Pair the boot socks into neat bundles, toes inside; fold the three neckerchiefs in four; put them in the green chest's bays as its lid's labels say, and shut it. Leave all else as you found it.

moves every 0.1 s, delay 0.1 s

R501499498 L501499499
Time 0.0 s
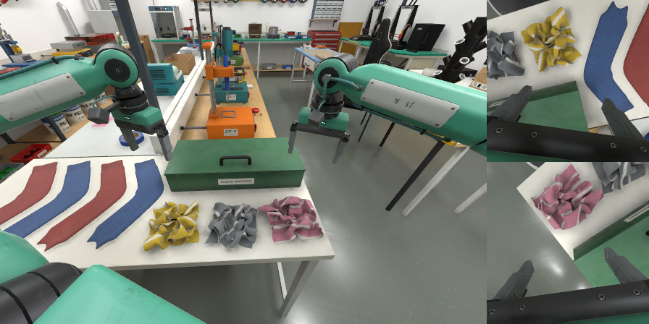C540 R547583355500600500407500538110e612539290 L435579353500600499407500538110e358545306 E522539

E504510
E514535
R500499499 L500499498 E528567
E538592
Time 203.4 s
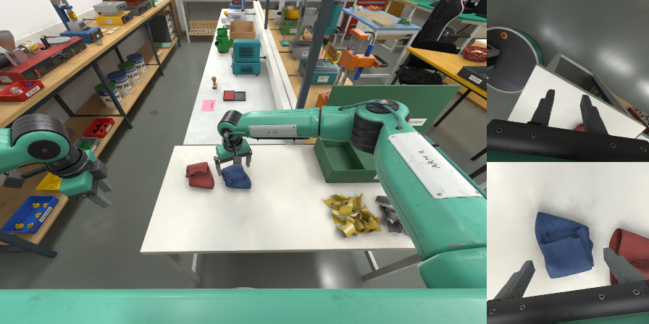C549 R489646365500600500408500462107e574567333 L405615316500600500462500593040e338551251 E500549

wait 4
R502499499
hold
hold
hold
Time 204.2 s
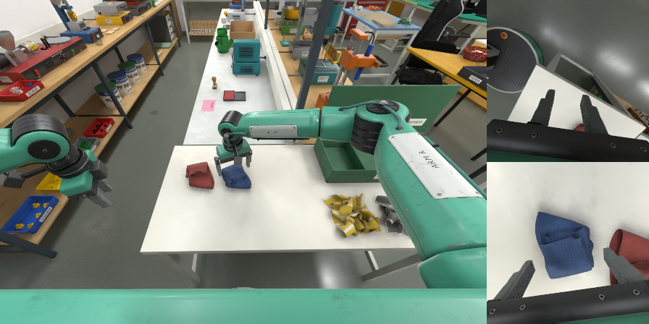C549 R490646365500600500408500461107e574567333 L405615316500600500462500593040e338551251 E500549

R501500500
R501502500
R501505499
R500508499
R500510499
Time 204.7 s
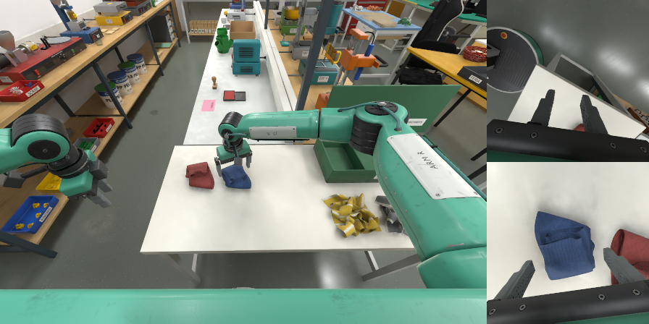C549 R490648365500600500408500461107e574567333 L405615316500600500462500593040e338551251 E500549

R500511500
R501512500
R501512500
R500512500
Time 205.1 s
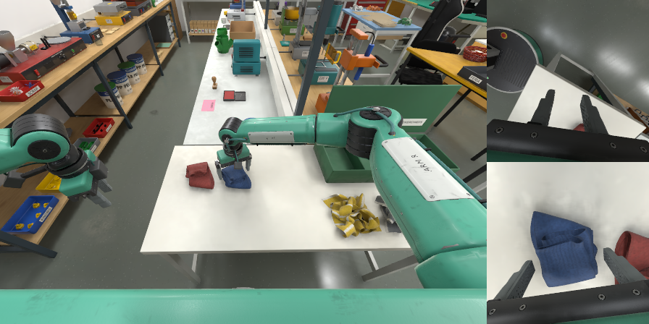C549 R490654366500600500408500462107e573570333 L405615316500600500462500593040e338551251 E500549

R500512500
R500511499501500499500
R501508500
R501505499
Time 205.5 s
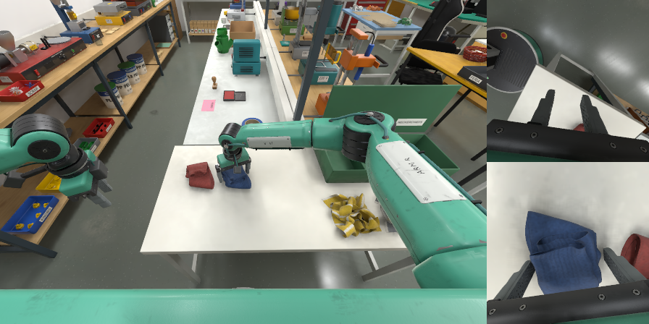C549 R489659366501600500408501461107e571573332 L405615316500600500462500593040e338551251 E500549

R501503499
hold
R501500499
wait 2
R501499499500500501497
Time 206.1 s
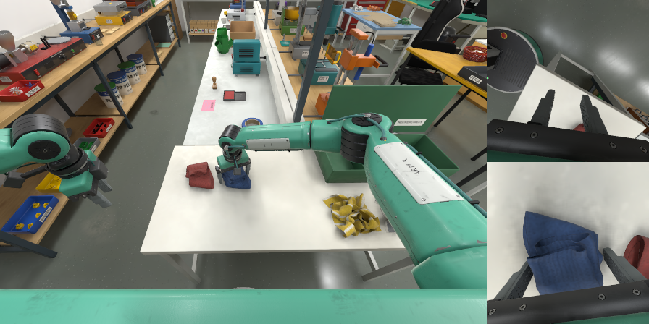C549 R489660366501600500408501461107e571574332 L405615316500600500462500593040e338551251 E500549

hold
hold
R501499499500500500497
hold
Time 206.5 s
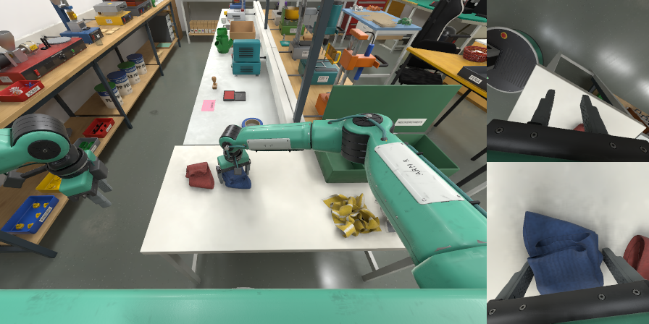C549 R489660366500600500408500461104e571575332 L405615316500600500462500593040e338551251 E500549

R500499499500500500497
hold
R501499499500500500497
hold
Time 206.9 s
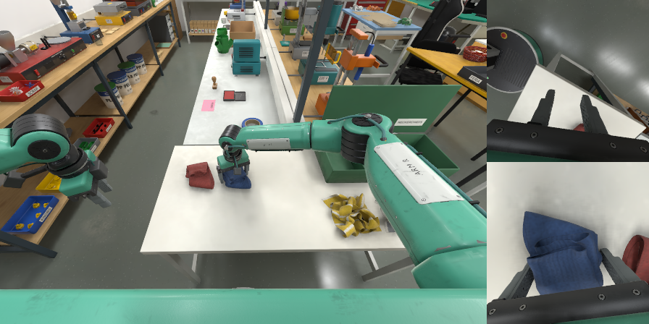C549 R489660366500600500408500461095e571575332 L405615316500600500462500593040e338551251 E500549

R501499499500500500497
R501499499
R501499499500500500497
hold
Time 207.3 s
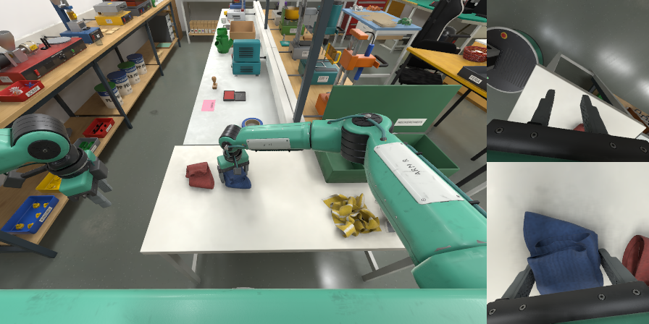C549 R489660366500600500408500461090e571575332 L405615316500600500462500593040e338551251 E500549

R501499499500500500497
hold
R501499499500500500497
hold
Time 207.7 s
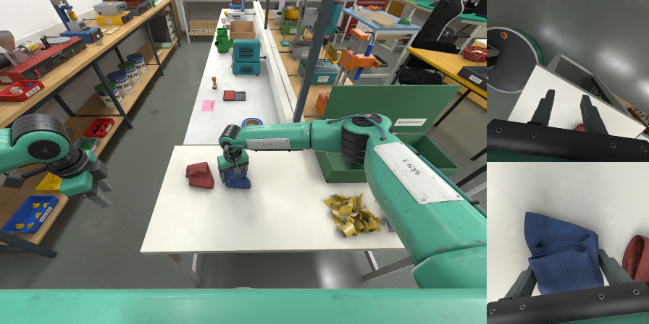C549 R489660366500600500408500461087e571575332 L405615316500600500462500593040e338551251 E500549

R501499499500500500497
hold
R501499499501500500497
hold
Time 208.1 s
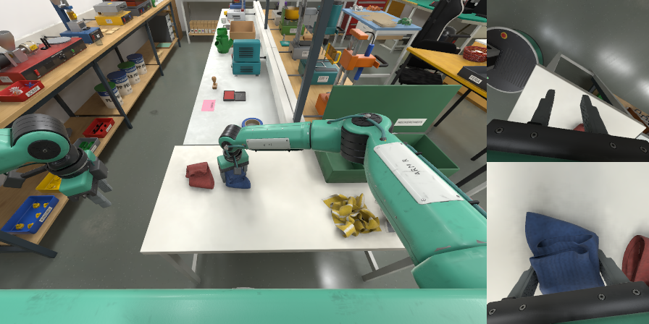C549 R489660366501600500408501461078e571574332 L405615316500600500462500593040e338551251 E500549

hold
hold
R501499499500500501497
R501499499500500501496
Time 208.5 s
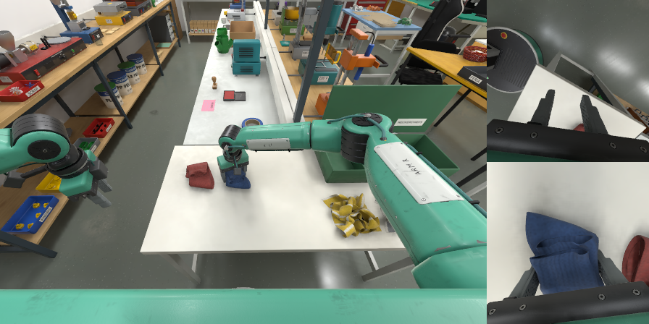C549 R489660366500600501408500461075e571574332 L405615316500600500462500593040e338551251 E500549

R501499499500500500497
hold
R500499499
hold
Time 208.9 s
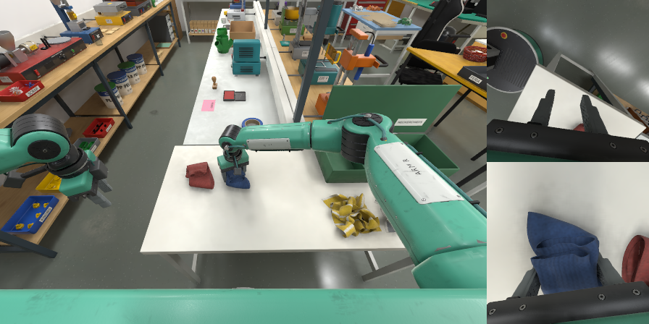C549 R489660366500600501408501461072e571574332 L405615316500600500462500593040e338551251 E500549

R501499499500500500497
R501499499500500500496
R501499499500500500497
hold
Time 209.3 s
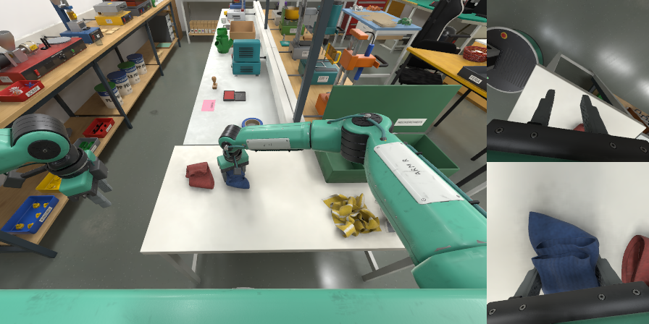C549 R489660366501600500408501461066e571574332 L405615316500600500462500593040e338551251 E500549

hold
hold
R501499499500500500497
R501499499500500500496
hold
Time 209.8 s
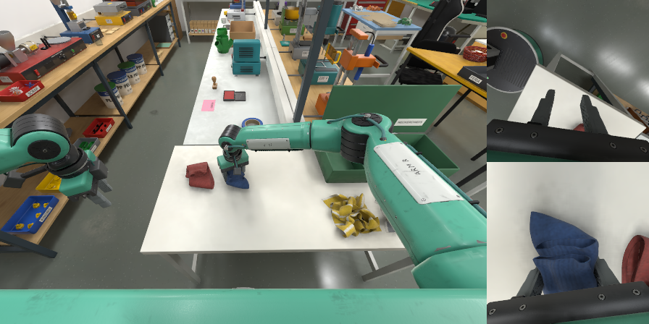C549 R489660366501600500408501461062e571574332 L405615316500600500462500593040e338551251 E500549

R501499499500500501497
hold
hold
R501499499500500500497
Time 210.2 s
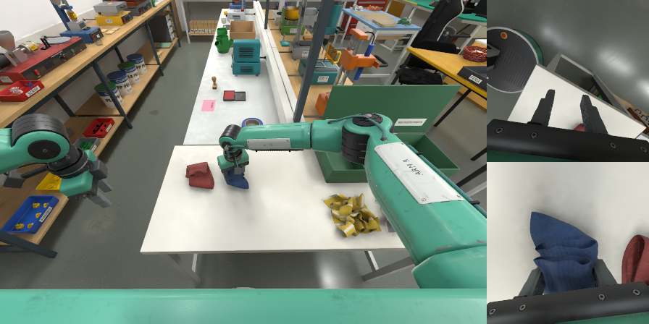C549 R489660366500600500408500461059e571575332 L405615316500600500462500593040e338551251 E500549

hold
R500499499500500500497
hold
R501499499
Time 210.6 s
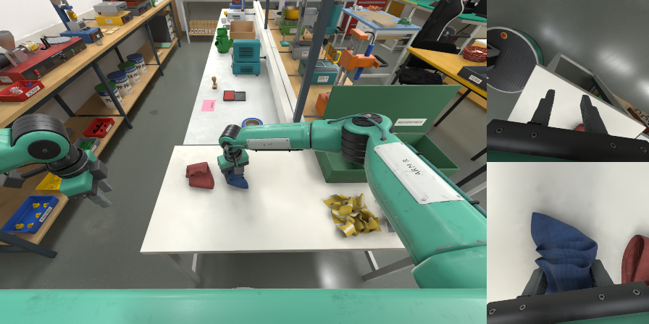C549 R489660366500600500408500461054e571575332 L405615316500600500462500593040e338551251 E500549

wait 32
R501499499500500500497
R501499499500500500496
R501499499500500500508
hold
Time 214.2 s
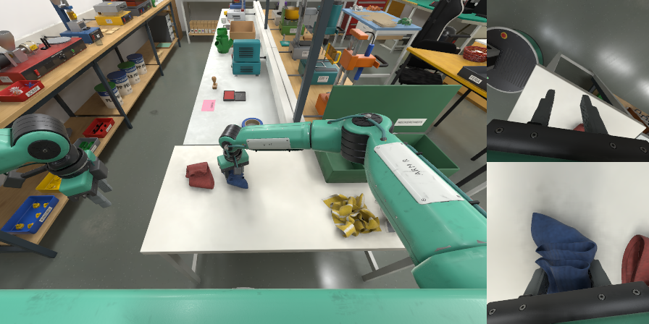C549 R489660366500600500408500461052e571575332 L405615316500600500462500593040e338551251 E500549

R501499499501500500497
hold
hold
R501499499500500500497
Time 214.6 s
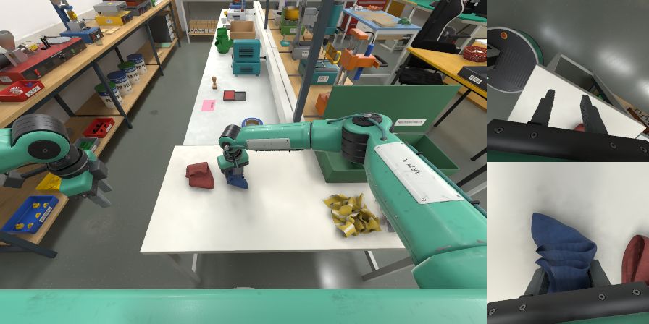C549 R489660366500600501408501461049e571574332 L405615316500600500462500593040e338551251 E500549

hold
hold
R501499499500500500497
hold
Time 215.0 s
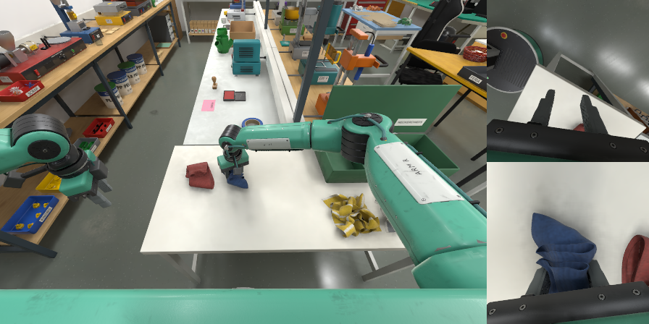C549 R489660366501600501408501461043e571574332 L405615316500600500462500593040e338551251 E500549

R501499499500500500497
hold
R500500499500500501497
hold
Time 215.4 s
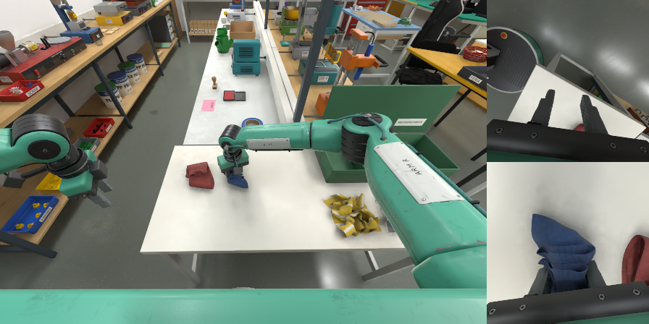C549 R489660366500600500408500461038e571575332 L405615316500600500462500593040e338551251 E500549

hold
R501499499
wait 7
R501497499
R501495499
R501491499
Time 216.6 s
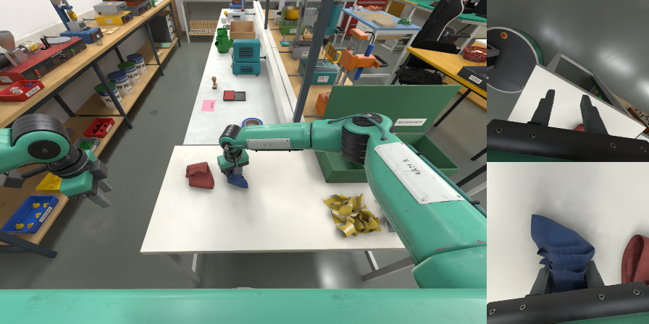C549 R489660366500600500408500461038e571574332 L405615316500600500462500593040e338551251 E500549

R501488498
R501486499
R501486499
R501487499
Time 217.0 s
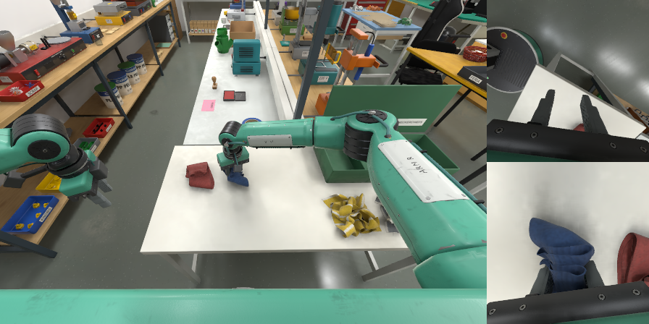C549 R489655366500600500408500462038e572571333 L405615316500600500462500593040e338551251 E500549

R501487499
R501490499
R501493499
R501496499
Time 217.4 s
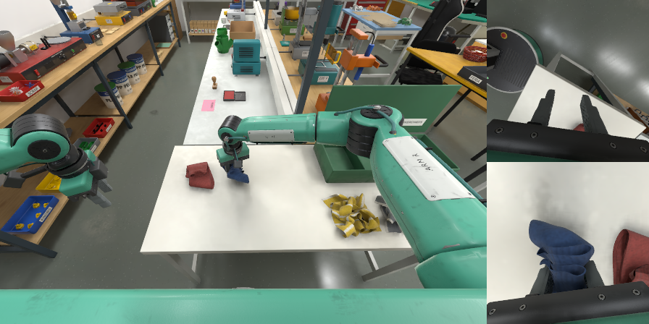C549 R489651366500600500408500461038e573569333 L405615316500600500462500593040e338551251 E500549

hold
hold
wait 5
R502496499500502500497
R505492500500503500496
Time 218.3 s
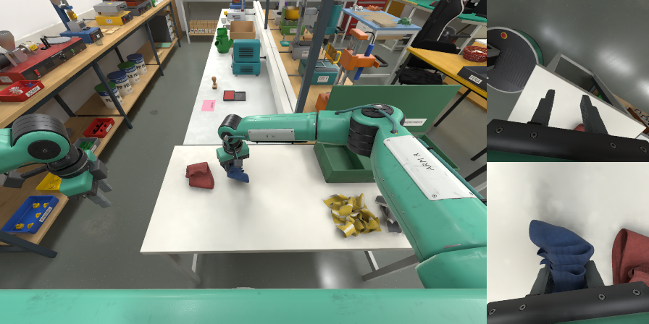C549 R489650366500600500408500462037e573569333 L405615316500600500462500593040e338551251 E500549

R508487501500503500500
R511483502500502500500
R514479502500502500500
R517476503500503500500
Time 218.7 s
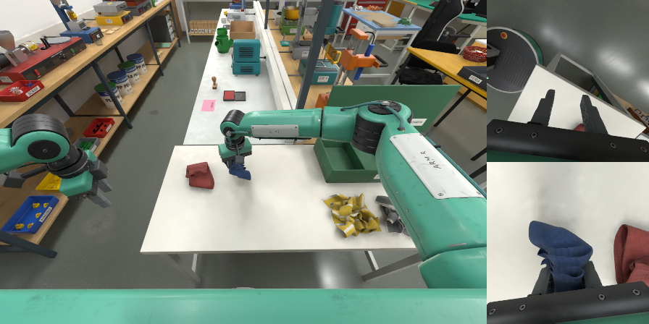C549 R493644367500600500406500466034e577565332 L405615316500600500462500593040e338551251 E500549

R519475504500503500500
R520475504500503500497
R521476504500503500496
R521479503500503500500
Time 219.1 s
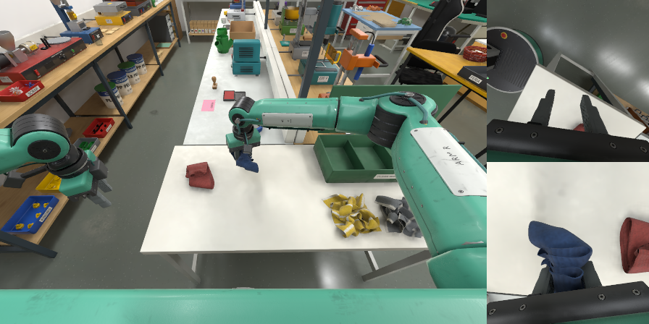C549 R501634369500600500405500470031e585559331 L405615316500600500462500593040e338551251 E500549

R522483504500503499500
R522487504500503499500
R522490504500503500500
R524493503500503500500
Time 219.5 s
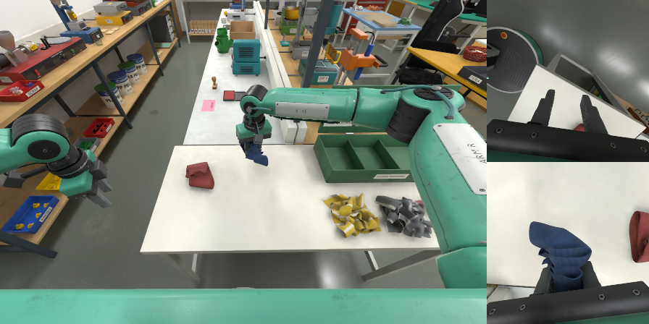C549 R508628371501600500403501474031e590556330 L405615316500600500462500593040e338551251 E500549

R526495503500503500500e517496494
R528495504500503500500e518495493
R530495504500503500500e519495492
R532495504500503500500e519499492
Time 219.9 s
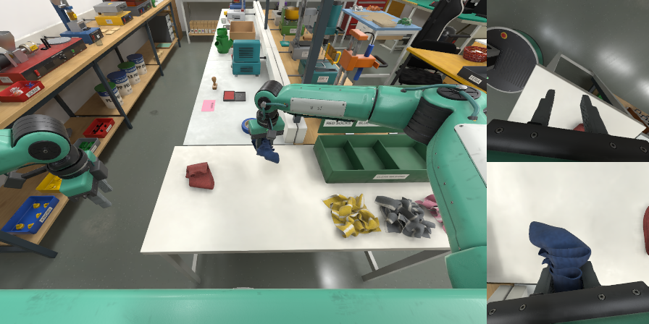C549 R519626373500600500402501478031e599555327 L405615316500600500462500593040e338551251 E500549

R534495505500503500500e521498490
R535496504500504500500e520498490
R536496504500504500500
R537495505500503500500
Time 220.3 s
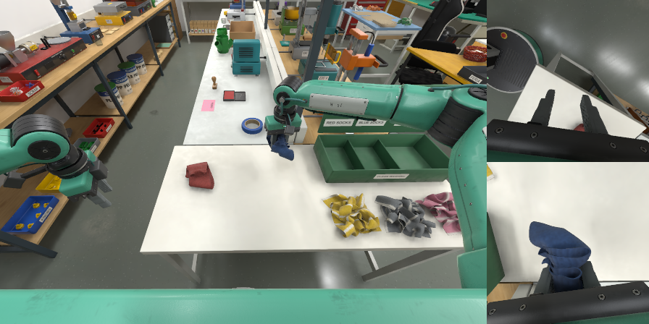C549 R533624375500600500401500483031e608553322 L404615316500600500462500593040e338551251 E500549

R539496505500503500500
R539496505500503500500
R539496504500504500500
R541497504500504500500
